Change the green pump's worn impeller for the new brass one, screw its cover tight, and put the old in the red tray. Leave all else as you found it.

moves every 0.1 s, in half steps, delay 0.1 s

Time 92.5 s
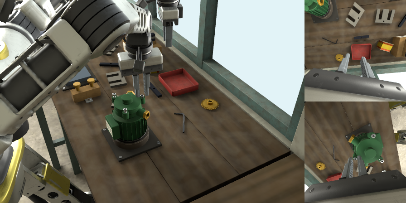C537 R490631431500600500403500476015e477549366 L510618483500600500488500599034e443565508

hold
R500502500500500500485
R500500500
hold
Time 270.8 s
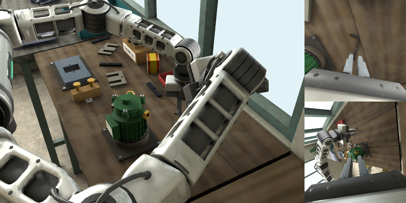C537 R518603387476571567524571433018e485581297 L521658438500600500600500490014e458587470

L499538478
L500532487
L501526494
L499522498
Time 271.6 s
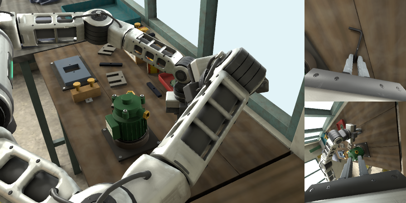C537 R518602387476571567524571433018e485581297 L521669434500600500600500491014e459594466

L500502500500500500485
hold
hold
hold
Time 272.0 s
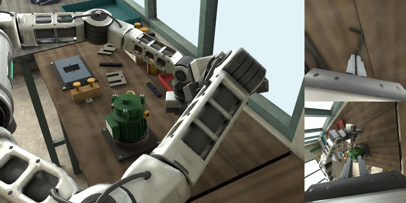C537 R518602387476571567524571433018e485581297 L521669434500600500600500491004e459594466

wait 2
L501494502
L501482502
L500458500e500470507
L499438498e502456509
L500418500
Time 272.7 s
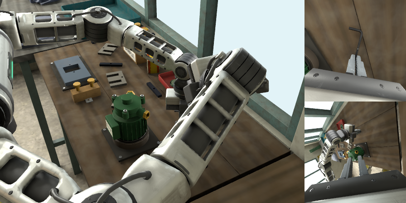C537 R518603387476571567524571433018e485581297 L521664434500600500600500491004e459591467

L500406500
L500398500
L498396501
L496402498497504500500e491446504
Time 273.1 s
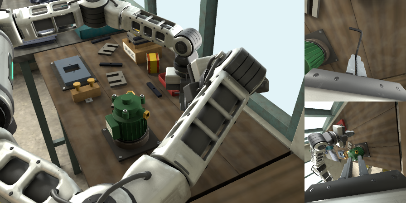C537 R518602387476571567524571433018e485581297 L521645434500600500600500491004e458581469

L492414496493512498500
R498500504 L481436492485526494500
R496500511 L470458487476540488500
R488500531 L464474485468550481500
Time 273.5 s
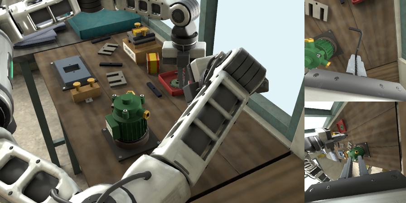C537 R518603387476571567524571433018e485581298 L519626433503600494598496481004e455571473

R481500549 L458482481466554478500
R476500565 L457486482467556472500e451528579
R471500574 L456484481469554468500e451528569
R469500578 L456482481471552464500e449534563
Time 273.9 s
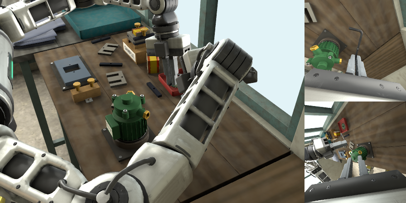C537 R515603397476571567524571433018e488580302 L510622429512594468581472448004e446575490

R470504577 L457482482471550462500
R475510571 L458482484474548459500
R478520561 L462484486477542460500
R481530549 L472488489482530469500
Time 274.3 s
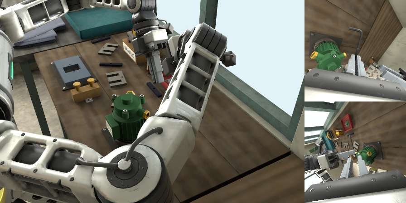C537 R508604413476571566524571433018e493579312 L501618426520580444545441433004e435584503

R486536538 L482492493488518481500
R490530527 L492496496496508491500
R493518518 L499500498
R498508507
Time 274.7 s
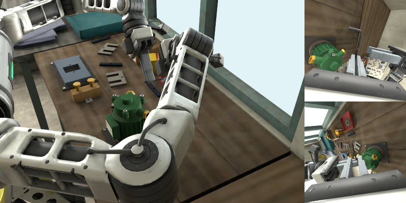C537 R505610422476571566524571433018e495581318 L496616424523571433524429434004e429589507

hold
R500500500
hold
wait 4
R503500500
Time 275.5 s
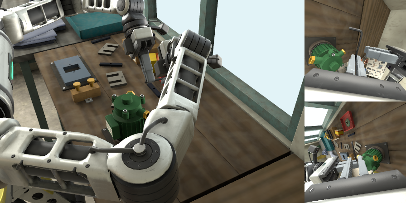C537 R505611423476571567524571433018e496581318 L496616424524571433524429433004e429589507

hold
hold
hold
R498504504
R496510511
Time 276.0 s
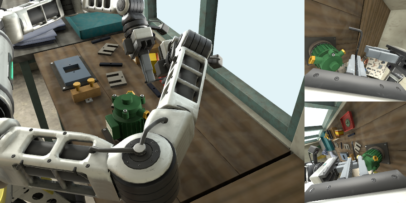C537 R505611423476571567524571433018e496581319 L496616424524571433524429433004e429589507

R493520518
R493524520
R494520519
R495514514e503498510
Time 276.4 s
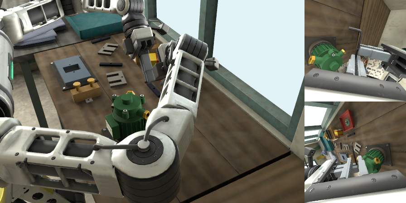C537 R504615427476571567524571433018e496583321 L496616424524571433524429433004e429589507

hold
hold
hold
R500500500500500500482
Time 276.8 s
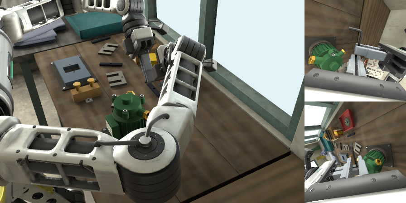C537 R503617428476571567524571433018e497582322 L496616424524571433524429433004e429589507

hold
hold
hold
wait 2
L500500500500500500514
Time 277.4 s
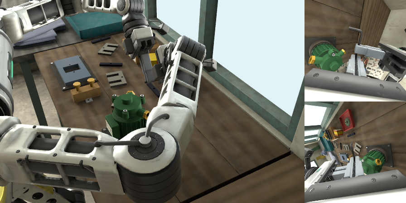C537 R503617428476571567524571433004e497583322 L496616424523571433524429433004e429589507

hold
hold
hold
L498492507
L493478520
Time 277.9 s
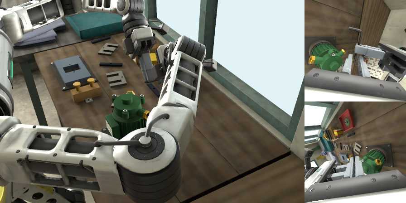C537 R503617428476571567524571433004e497583322 L496616424523571433524429433018e429589507

L486462541
L478450561
L471454579e446484528
L468472591e436492531
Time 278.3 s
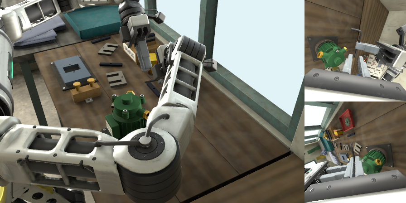C537 R503617428476571567524571433004e497583322 L493608432524571433524429434018e424587510

R500502500500494493500 L467488597e433500527
R497504500497480480500 L466496598e435506523
R493504498494462462500 L464496599e434504519
R490504497492444446500 L464496599
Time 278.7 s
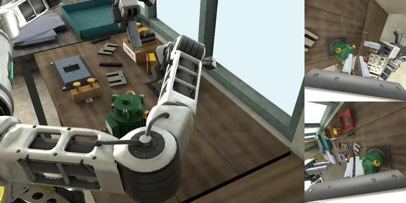C537 R503617428477573565533568435004e497582323 L486604453524571433524429434018e410586516

R489506496490430440500 L467498587
R489506496489424441500 L476498565
R489506496488422447500 L487498540
R489506496486418451500 L495500516
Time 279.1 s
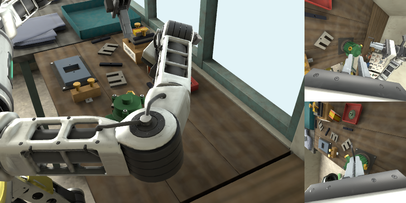C537 R501618427483586549583540460004e498578330 L479603471524570433524429434018e399587519

R489506496484416455500
R489504496482414459500e497474542
R488504494481412464500
R488504494479410468500
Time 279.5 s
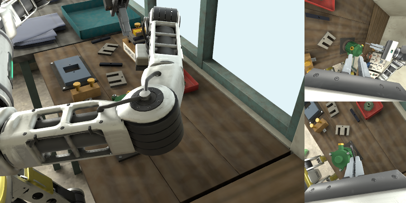C537 R498620426489595529598506517004e498574339 L479603473523571433524429433018e398587519

R488504494478410474500
R491504494474412479500
R492508496479428486500
R496516498487454492500
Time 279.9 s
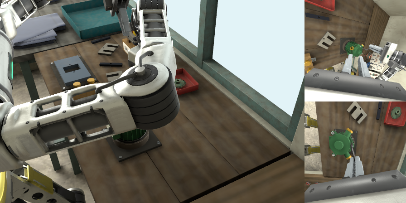C537 R496620425497600507566497575004e497571349 L479603473523571433524429433018e398587519

R499520498493478498500
R499518498497492500500
R497512500
hold
